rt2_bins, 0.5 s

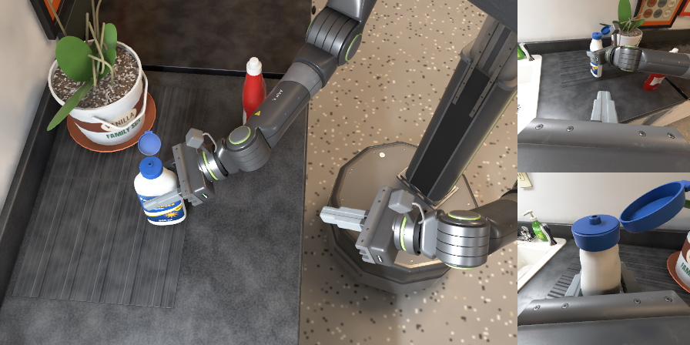R 801 -186 140, 84 -41 -36, -44 -90 0, 48. L 623 101 253, 35 -82 -46, -92 -40 0, 0. Camera 953 305 1037, -33 -37 -87, -76 65 0

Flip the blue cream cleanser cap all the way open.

0 138 112 111 128 127 118 235 128 128 128 128 128 128 255
